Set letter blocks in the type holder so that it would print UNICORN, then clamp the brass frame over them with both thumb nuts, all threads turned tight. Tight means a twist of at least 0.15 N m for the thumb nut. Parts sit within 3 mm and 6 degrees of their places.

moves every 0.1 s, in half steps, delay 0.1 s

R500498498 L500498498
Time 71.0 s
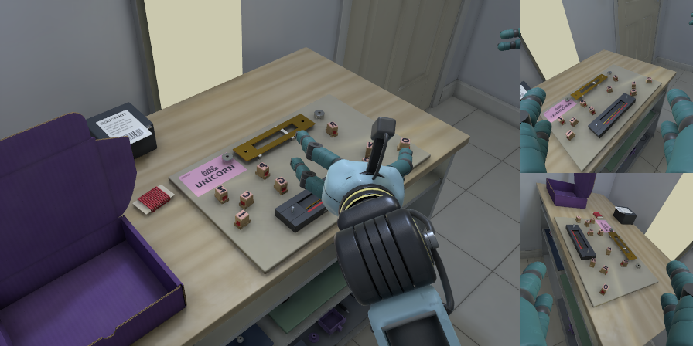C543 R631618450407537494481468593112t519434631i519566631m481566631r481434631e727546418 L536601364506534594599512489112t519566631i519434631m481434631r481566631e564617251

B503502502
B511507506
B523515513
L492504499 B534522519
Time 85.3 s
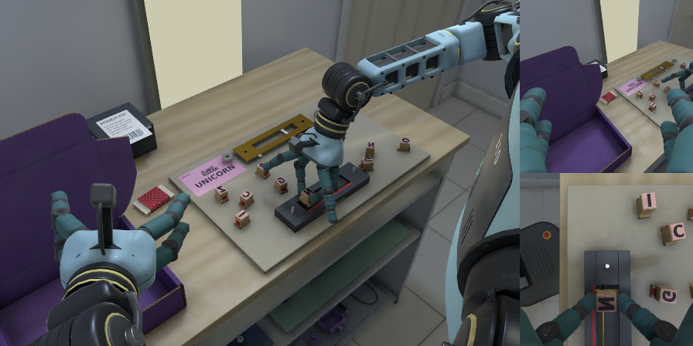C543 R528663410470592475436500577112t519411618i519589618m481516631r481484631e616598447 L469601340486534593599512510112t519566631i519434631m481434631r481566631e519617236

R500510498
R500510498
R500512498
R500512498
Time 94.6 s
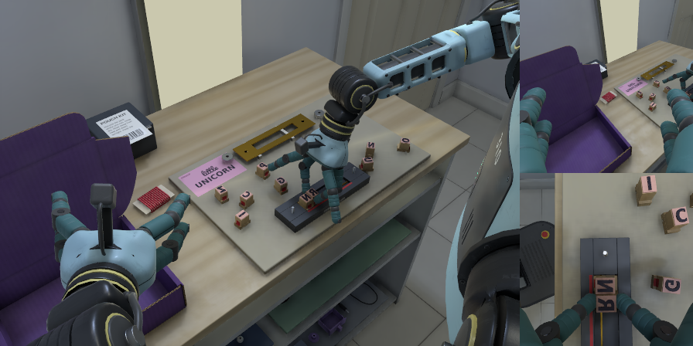C543 R531667413469592475436500577112t519411618i519589618m481516631r481484631e619597447 L469601340486534593599512510112t519566631i519434631m481434631r481566631e519617236

hold
hold
Rm500508500r500492500
Rm500507499r500493499
hold
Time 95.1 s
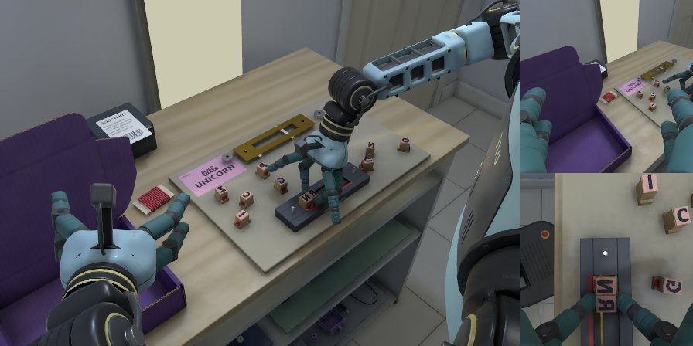C543 R531667413469592475436500577112t519411618i519589618m481520631r481480631e619597447 L469601340486534593599512510112t519566631i519434631m481434631r481566631e519617236

Rm500506500r500494500
Rm500502501r500498501
Rm500500501r500500501
hold
Rr500502500
hold
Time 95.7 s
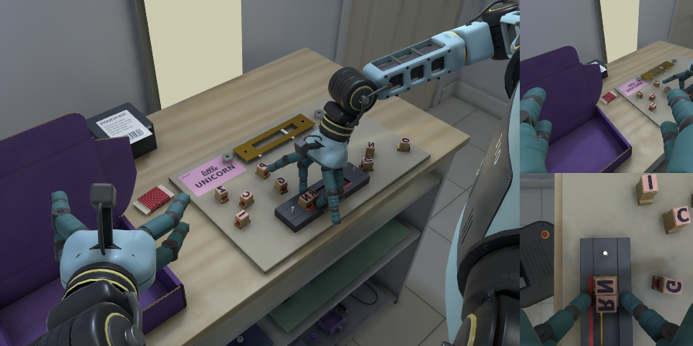C543 R531667413469592475436500577112t519411618i519589618m481523631r481477631e619597447 L469601340486534593599512510112t519566631i519434631m481434631r481566631e519617236

hold
R502490500
R504480503500504500500
R512470510500516500500
R526466523500534498500
R544472538500558498500
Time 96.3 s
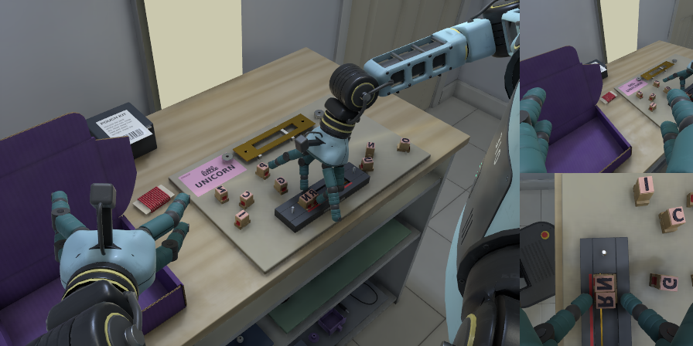C543 R531665413468592475438500579112t519411618i519589618m481523631r481477631e620596447 L469601340486534593599512510112t519566631i519434631m481434631r481566631e519617236

R560482553503578496500
R572492563501592496500
R579498571501600496500
R583500573499602496500
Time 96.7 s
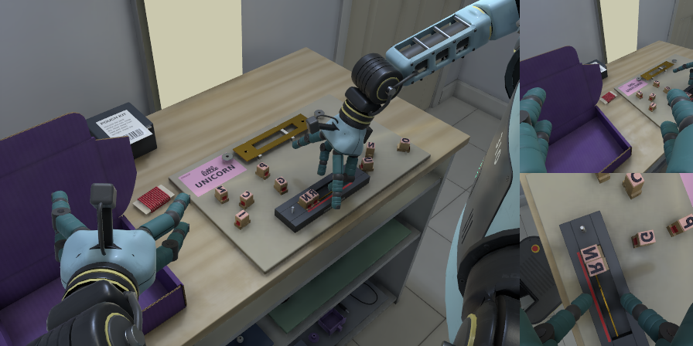C543 R539661421463592489471500596112t519411618i519589618m481523631r481477631e627582448 L469601340486534593599512510112t519566631i519434631m481434631r481566631e519617236

R583500573499604496500
R585500574499604496500
R587498572499604496500e519442483
R591498575499606496500e521452481
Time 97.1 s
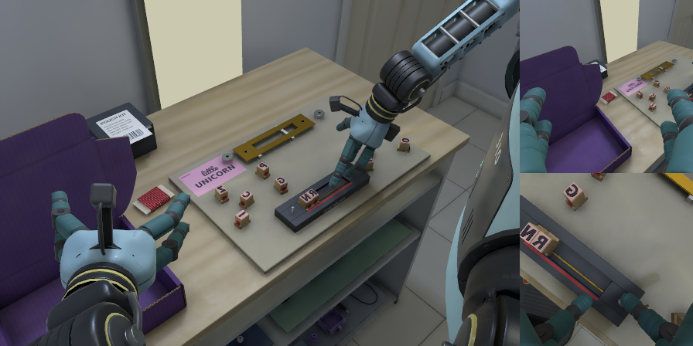C543 R552662433465593509527501596112t519411618i519589618m481523631r481477631e630565447 L469601340486534593599512510112t519566631i519434631m481434631r481566631e519617236

R591498573497606495500e521460481
R593500573497606495500e517464483
R593500571497606495500e513466484
R594500569497606495500
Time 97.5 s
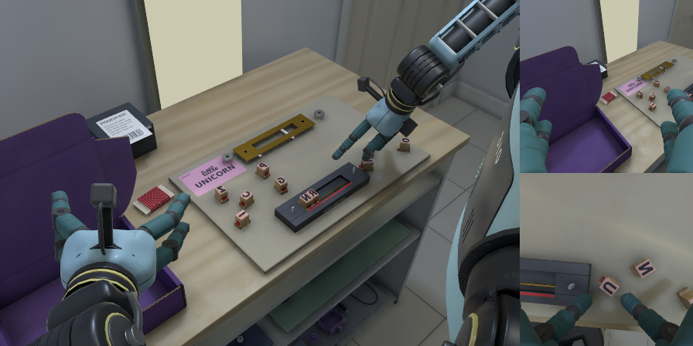C543 R566661446477594525575501566112t519411618i519589618m481523631r481477631e633557444 L469601340486534593599512510112t519566631i519434631m481434631r481566631e519617236

R594500569496604497500
R592500565496602497500
R587502560496594499500
R571502547496576499500
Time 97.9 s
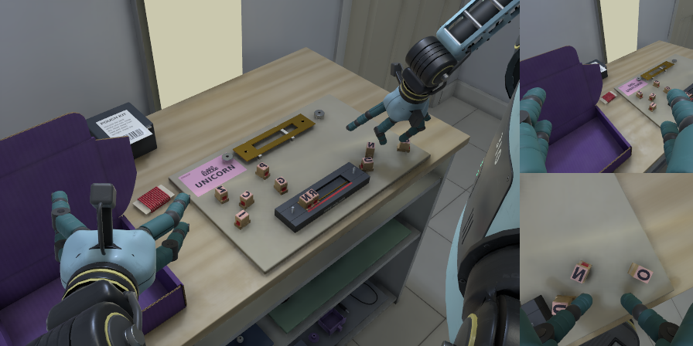C543 R581662457495595530599501515112t519411618i519589618m481523631r481477631e635553442 L469601340486534593599512510112t519566631i519434631m481434631r481566631e519617236

R551504533498556500500
R531502518498532498500
R515500507500516498500
R506500501
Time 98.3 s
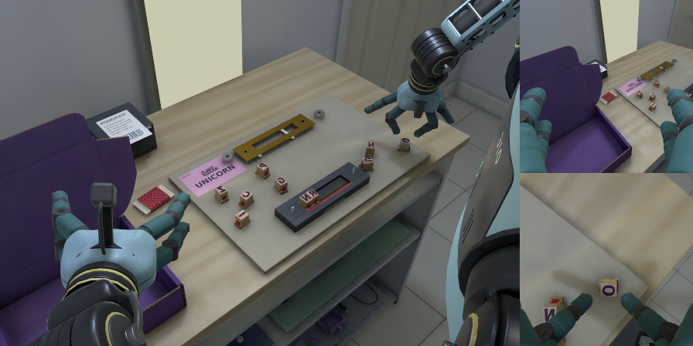C543 R591662464506596528598500478112t519411618i519589618m481523631r481477631e636551440 L469601340486534593599512510112t519566631i519434631m481434631r481566631e519617236

hold
hold
hold
R500508498
R500516498
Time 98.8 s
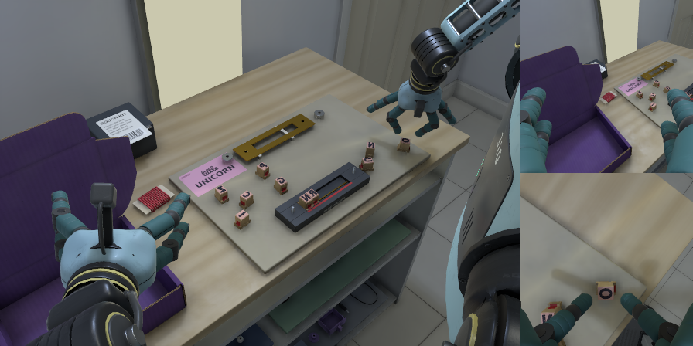C543 R592663464507596528597500476112t519411618i519589618m481523631r481477631e636551440 L469601340486534593599512510112t519566631i519434631m481434631r481566631e519617236

R500528498
R500536500
R500534498
R500528498
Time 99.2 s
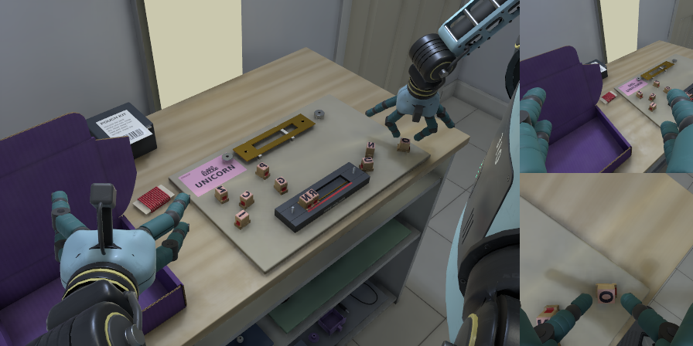C543 R592666464507596528597500476112t519411618i519589618m481523631r481477631e636554442 L469601340486534593599512510112t519566631i519434631m481434631r481566631e519617236

R500516498
R500508498
hold
hold
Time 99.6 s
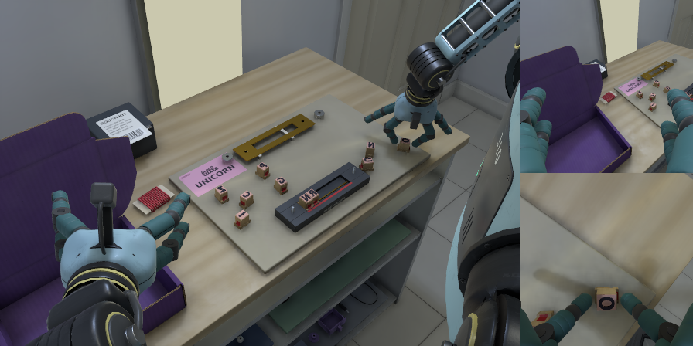C543 R591670464507596528597500476112t519411618i519589618m481523631r481477631e635558443 L469601340486534593599512510112t519566631i519434631m481434631r481566631e519617236

hold
Rm500493501r500507501
Rm500488498r500512498
Rm500487497r500512497
Rm500486495r500513495
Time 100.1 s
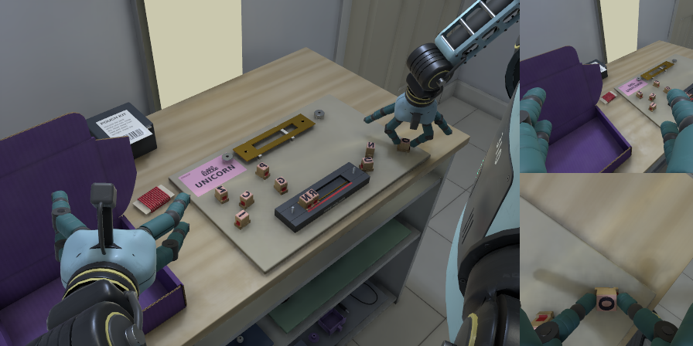C543 R591670464507596528597500476112t519411618i519589618m481517631r481483631e635558443 L469601340486534593599512510112t519566631i519434631m481434631r481566631e519617236

Rm500486495r500514495
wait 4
R502490498
R500478498
R493458493500502502500
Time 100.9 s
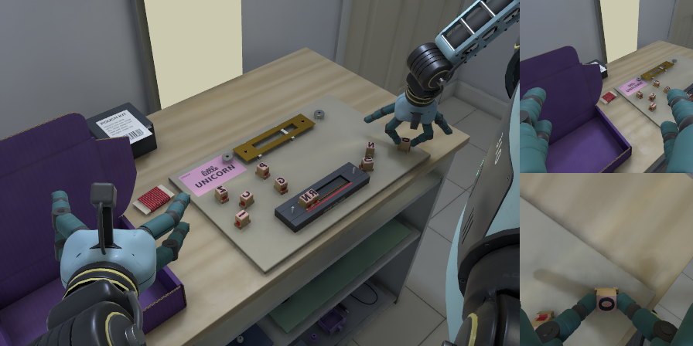C543 R592669464507596528597500476112t519411618i519589618m481516631r481484631e635557443 L469601340486534593599512510112t519566631i519434631m481434631r481566631e519617236

R481444482500506502500
R456440460500516500500
R429448439500526500500
R408466421500534500500
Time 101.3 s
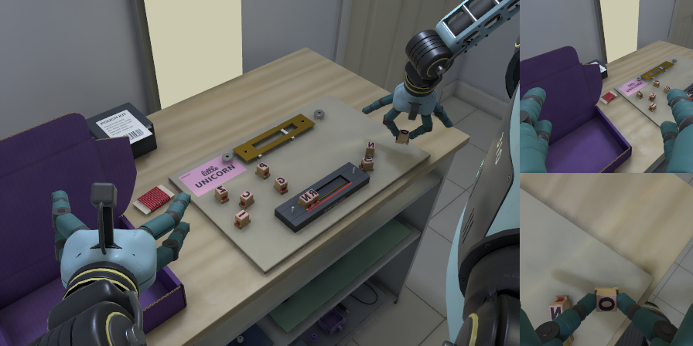C543 R587661460508596528596500472112t519411618i519589618m481516631r481484631e636553441 L469601340486534593599512510112t519566631i519434631m481434631r481566631e519617236

R394482411500538500500
R389492404500542500500
R385496403500542500500
R385496401500542500500
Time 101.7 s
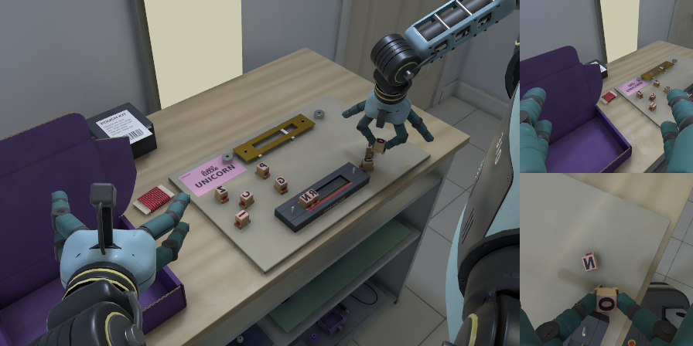C543 R571658447514596526588500452112t519411618i519589618m481516631r481484631e631568447 L469601340486534593599512510112t519566631i519434631m481434631r481566631e519617236

R386498399500542500500
R388500399500542500500e373648486
R391502404500540500500e366616477
R408512419500532500500e382576478
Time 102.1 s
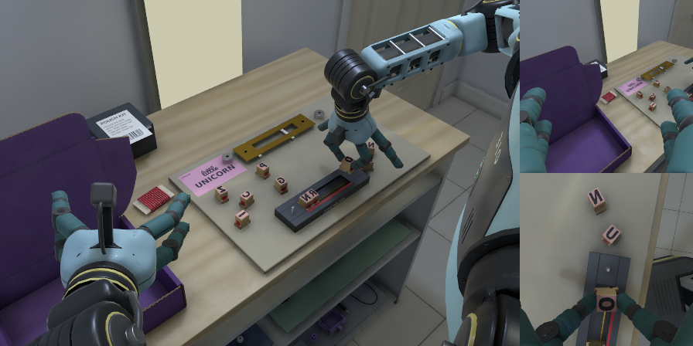C543 R553658431520596521574500433112t519411618i519589618m481516631r481484631e615595448 L469601340486534593599512510112t519566631i519434631m481434631r481566631e519617236

R431520439500524500500e408546480
R460526463e443520488
R481524480e470504497
R495516493
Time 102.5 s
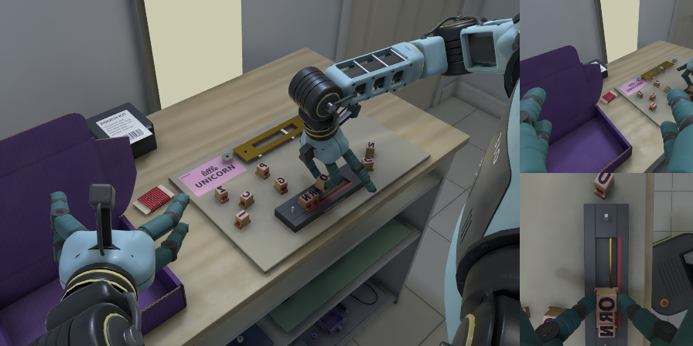C543 R542662422523595519565499424112t519411618i519589618m481516631r481484631e599605445 L469601340486534593599512510112t519566631i519434631m481434631r481566631e519617236

hold
R502502500500500502500
R502500500
hold
